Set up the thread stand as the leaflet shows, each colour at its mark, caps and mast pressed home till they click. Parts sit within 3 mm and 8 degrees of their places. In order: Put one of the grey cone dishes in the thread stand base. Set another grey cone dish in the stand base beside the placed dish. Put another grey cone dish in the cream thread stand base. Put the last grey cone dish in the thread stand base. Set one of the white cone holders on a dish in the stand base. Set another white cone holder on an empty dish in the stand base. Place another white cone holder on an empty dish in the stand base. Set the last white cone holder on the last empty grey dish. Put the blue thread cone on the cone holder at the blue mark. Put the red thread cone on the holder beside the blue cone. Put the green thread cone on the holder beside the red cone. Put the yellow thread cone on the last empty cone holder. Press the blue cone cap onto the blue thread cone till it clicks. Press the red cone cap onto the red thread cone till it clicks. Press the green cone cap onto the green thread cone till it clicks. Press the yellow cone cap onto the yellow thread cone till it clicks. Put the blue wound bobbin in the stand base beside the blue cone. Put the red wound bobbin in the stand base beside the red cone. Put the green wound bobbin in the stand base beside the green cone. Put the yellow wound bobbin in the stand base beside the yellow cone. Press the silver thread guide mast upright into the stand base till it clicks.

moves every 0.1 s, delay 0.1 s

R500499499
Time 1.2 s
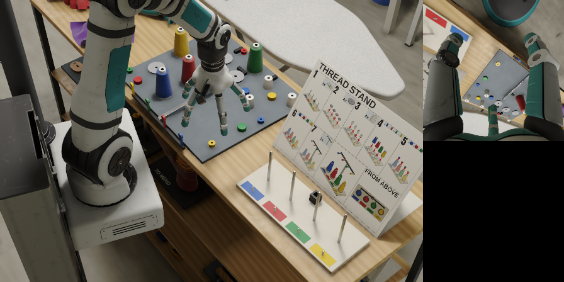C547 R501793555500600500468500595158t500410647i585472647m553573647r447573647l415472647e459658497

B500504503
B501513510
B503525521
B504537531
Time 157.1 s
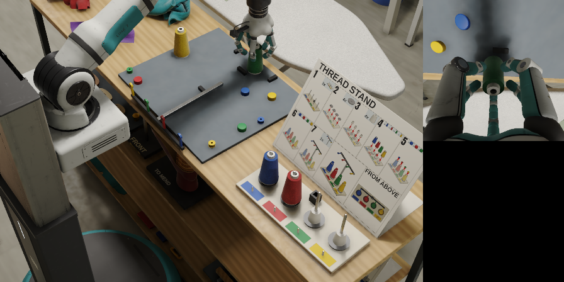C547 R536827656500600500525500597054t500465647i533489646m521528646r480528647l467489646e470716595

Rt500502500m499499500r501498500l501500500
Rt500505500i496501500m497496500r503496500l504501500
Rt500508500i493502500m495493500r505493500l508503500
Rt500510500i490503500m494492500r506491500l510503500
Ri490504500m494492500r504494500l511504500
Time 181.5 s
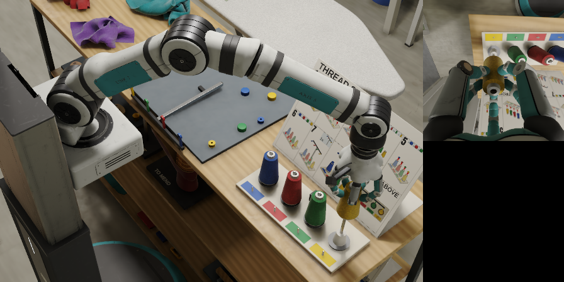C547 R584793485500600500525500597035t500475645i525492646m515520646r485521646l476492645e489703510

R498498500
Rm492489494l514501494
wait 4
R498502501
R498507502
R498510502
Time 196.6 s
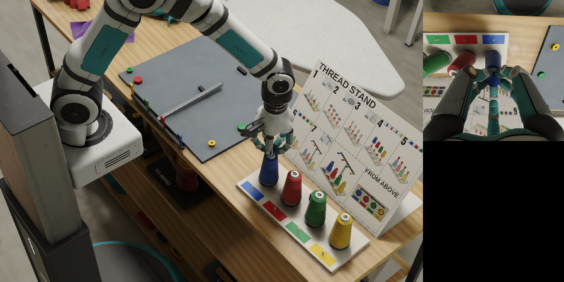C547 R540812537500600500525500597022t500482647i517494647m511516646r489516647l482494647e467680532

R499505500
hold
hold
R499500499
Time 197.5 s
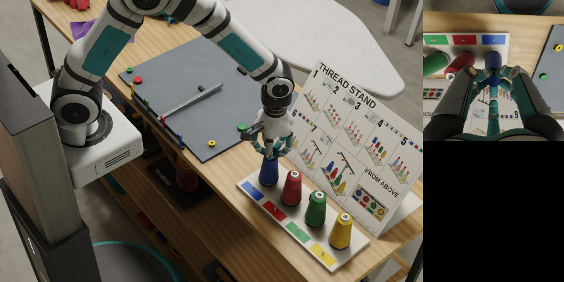C547 R541814537500600500525500597021t500482646i517495646m511516645r489516647l482494646e468681532

R499508500l539513466
R499509500m477468468r524465465l538513467
R499511500i460513465l539512467
R499513500
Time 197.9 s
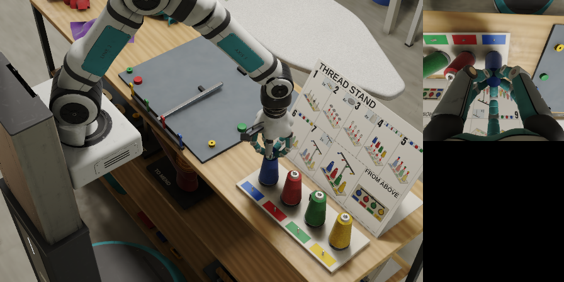C547 R541815537501600500525500597021t500483646i517495646m511516645r489516646l483495645e468681532

R499514499
R499514499
hold
Rt500528479i461511466r524466466l537515467
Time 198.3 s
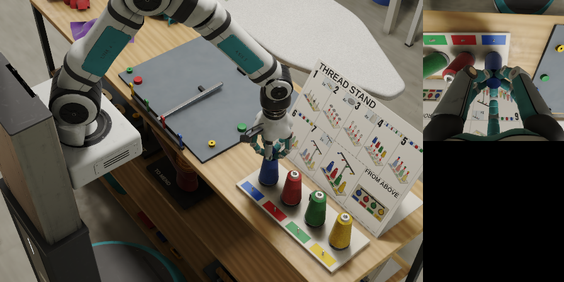C547 R540816537501600500525500597019t500484645i517496645m512514645r490515646l484493645e469682532

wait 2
R500507500
R500503500
R500500500
R500497500
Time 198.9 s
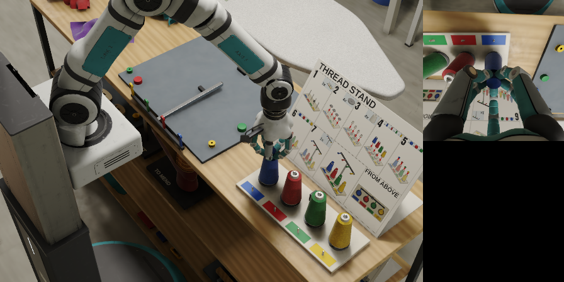C547 R540816537500600500525500597020t500484645i517497645m512515645r489515646l484493645e469682532

hold
hold
Rt500522485i469509476m481475478r520472476l530512477
Rt500508496i488503494m493490494r508489494l511504494
Rt500499500i499500500m500500501r500500501l501500500
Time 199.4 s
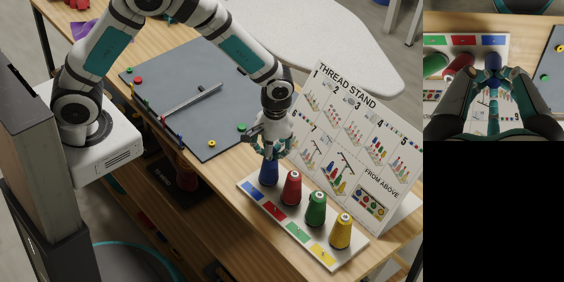C547 R540816537500600500525500597021t500483645i517496646m512515645r489516646l484493646e468681532

R499497499i500501500m500501500r500501500l500500499
R499498499t500500499i500501499m500500499r500500499l500500499
Ri500501499m500500499r500500499l500500499
Rt500499499i501500499m501501499r499501499l499500499
Rt500494500i506498499m503505500r496504499l494499500
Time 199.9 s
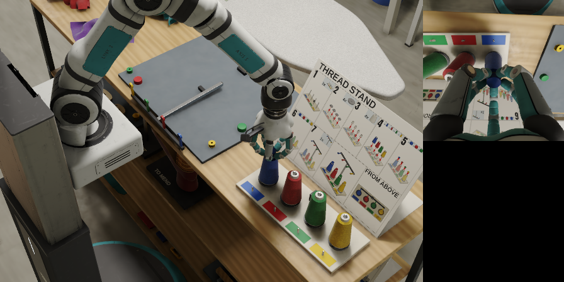C547 R541816537500600500525500597026t500480646i520495646m513518646r488518647l481492646e468681532

Rt500492500i507497499m504506500r496505499l492499500
Rt500494501i506497500m503505501r497504500l494500501
Ri503498501m501502501r499502501
Rm499500501
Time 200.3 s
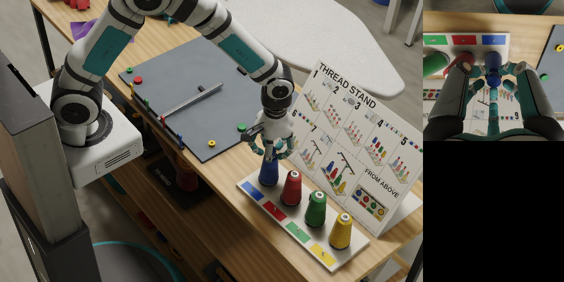C547 R541815537500600500525500597039t500473646i526492646m517523646r484522646l475491646e468681532

hold
Ri499500500r500499500
Rm500499500
R499498500t500499500i500499500m501500500r499500500l499500500
R499491500
R496484502i501500500
R487481511
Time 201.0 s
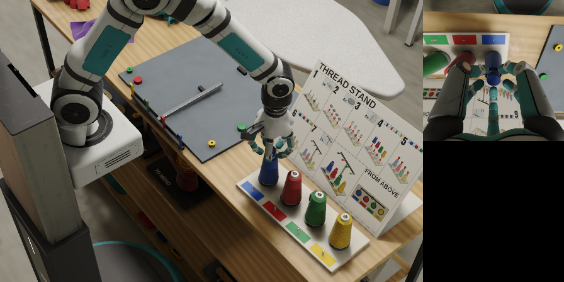C547 R540812537500600500525500597040t500472646i526491646m516522647r484522647l473491647e466680532

R478482522500501500500
R469487532500502500500
R464494537500502500500
R462499539500503500500
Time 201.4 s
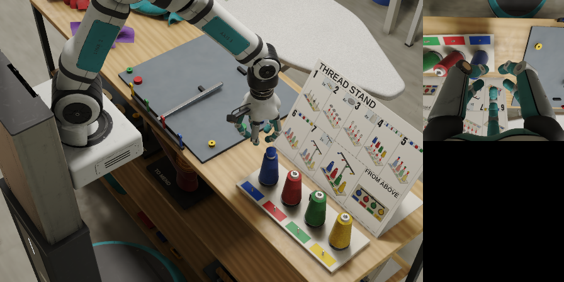C547 R528807550500600499527500596040t500472646i527492646m517522647r483522647l473491647e455675535

R461502539501504500500
R461504539501504500500
R462505538501504501500
R462506538501504501500
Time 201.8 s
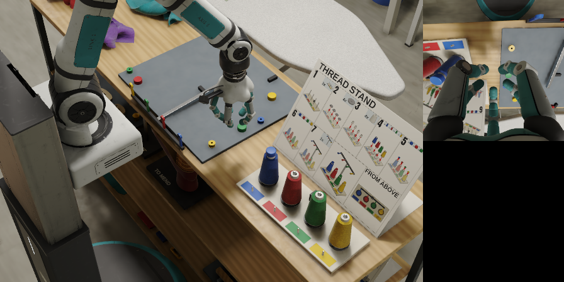C547 R512809567500600499533500594040t500472646i527492646m517522647r483522647l473491647e447672540

R462507539501504500500
R462508539500504500500
R462509538500505501500
R462509538501505501500
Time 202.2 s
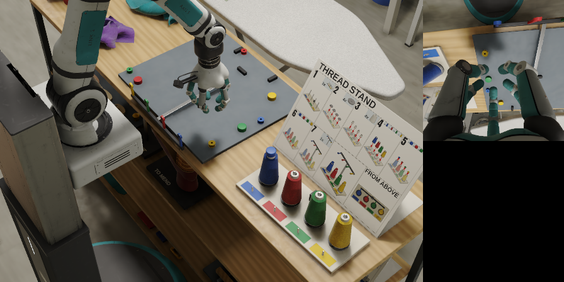C547 R497812582501600499538501592040t500472646i527492646m517522647r483522647l473491647e443672543

R463509538501505500500
R463508538501505500500
R463508539501504501500
R463509539501504501500
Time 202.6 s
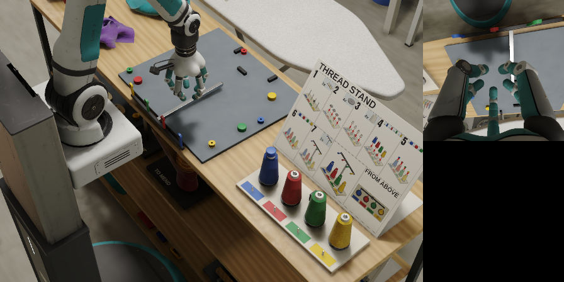C547 R481816598501600499545500589040t500472646i527492646m517522647r483522647l473491647e440672550

R463510538501504501500
R463510538501504501500
R463510538501504500500
R463511538501504500500
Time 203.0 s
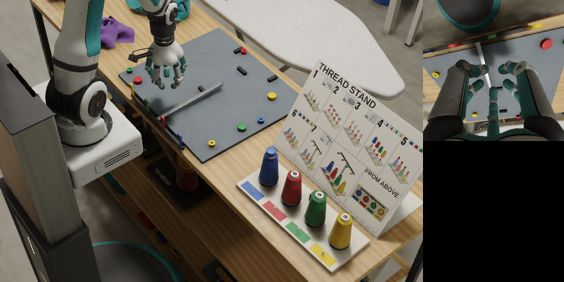C547 R465820615500600499550501586040t500472646i527492646m517522647r483522647l473491647e438675560

R463512539501503501500
R464514538501502501500
R465516537
R469517532
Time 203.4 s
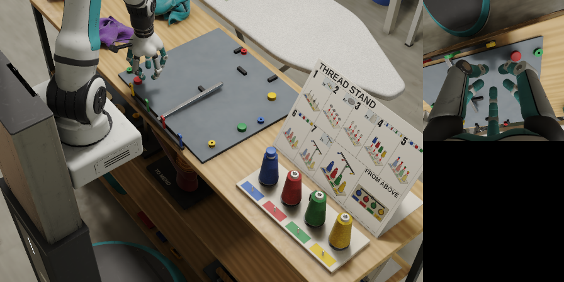C547 R449826631501600499554500584040t500472646i527492646m517522647r483522647l473491647e434680572

R475517525
R485515515
R493511507
R498505502
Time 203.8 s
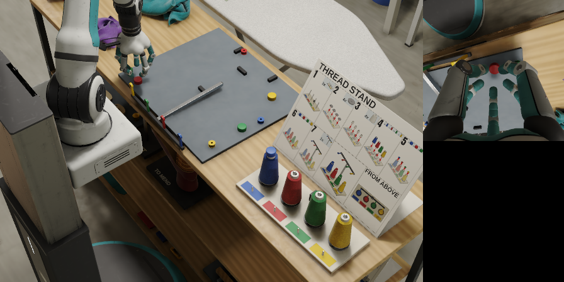C547 R440833641500600499554500584040t500472646i527492646m517522647r483522647l473491647e430686583

R499501500
hold
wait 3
R501498498
hold
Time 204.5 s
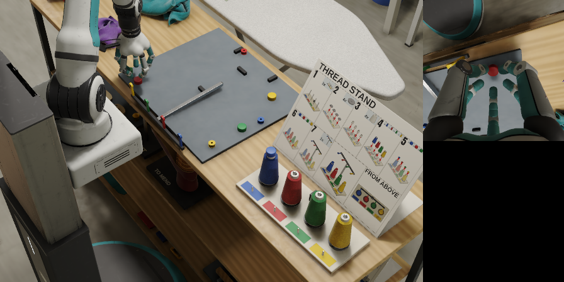C547 R440834641500600500554500584040t500472646i527492646m517522647r483522647l473491647e430687584

hold
R500499499
hold
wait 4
R500505499
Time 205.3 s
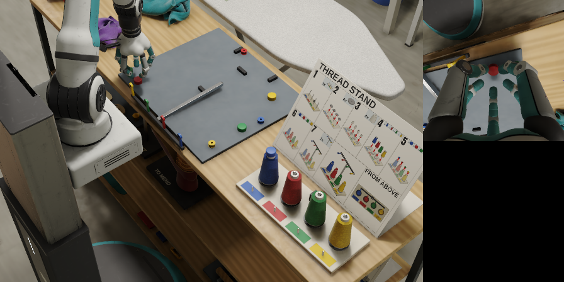C547 R440834641500600500554500584040t500472646i527492646m517522647r483522647l473491647e430687584

R500512499
R500518499
R500519499
R500516498
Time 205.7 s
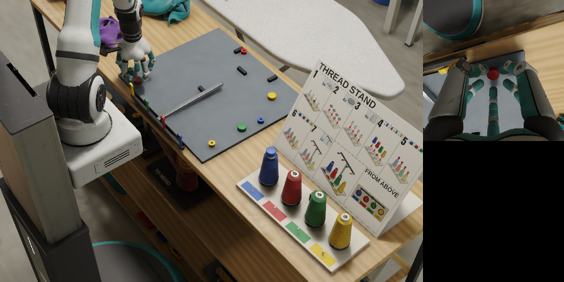C547 R440840641500600500554500584040t500472646i527492646m517522647r483522647l473491647e431690587

R500510498
hold
R500500499
Rt500501500i499500500m498498500r502498500l502500500
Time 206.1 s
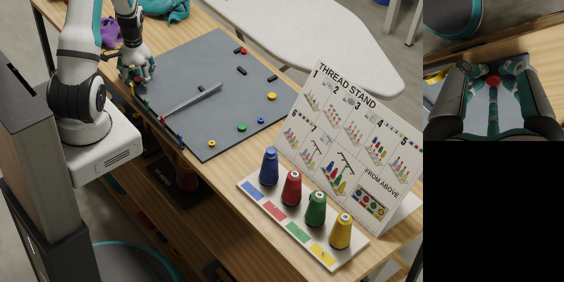C547 R440844641500600500554500584040t500472646i527492646m517522647r483522647l473491647e431693590

Rt500504500i496501500m497496500r504495500l505501500
Rm497496500
Rt500504500i496501500m497495500r504495500l505502500
Rt500504500i495501500m496495500r504495499l505502500
Rt500504500i495501500m496495500r504495499l505502500
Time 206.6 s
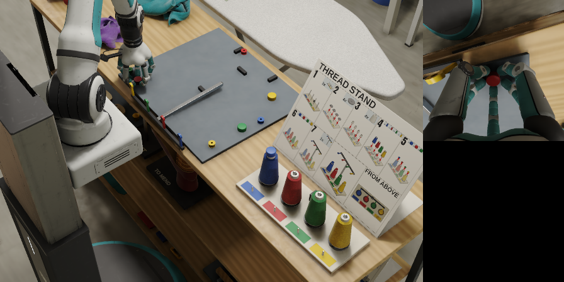C547 R440844641500600500554500584030t500476646i523493646m514518647r487518647l478492647e431693590

Rt500504500i495502500m496495500r504495500l505502500
Rt500501500i499501499m498498499r501498499l502501499
Rt500505497i493503496m494493495r505493495l508503495
Rt500510494i486505492m490487490r509487490l515505491
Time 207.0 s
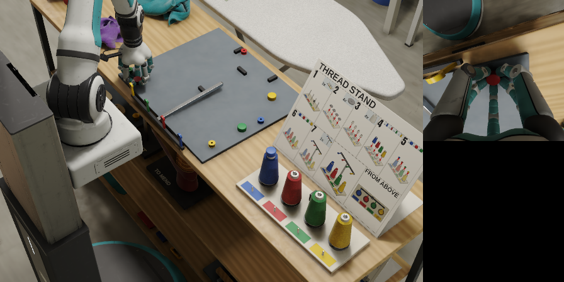C547 R440844641500600500554500584023t500478647i520493647m511515647r489515647l481494647e431693590

Rt500513493i482506490m488484488r511484489l518506489
Rm489485489r511486490
hold
Ri483505491
hold
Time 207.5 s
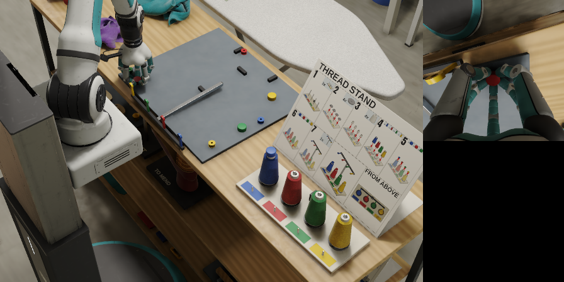C547 R440844641500600500554500584021t500479646i519494646m511514646r490514646l482494646e431693590

R500498498
R500491498
R502483496
R511477487
R521475477
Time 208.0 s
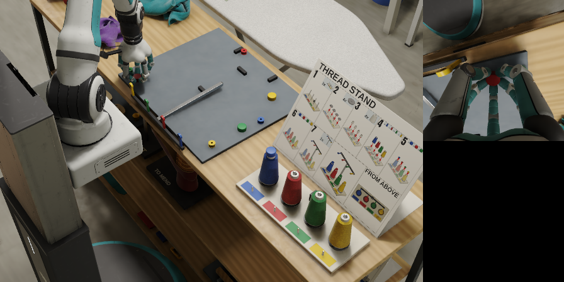C547 R441839640500600500554500584021t500479646i519494646m511514646r490514646l482494646e431691588

R529476468500499500500
R533479463500498500500
R535482461500498500500
R535484461499497500500
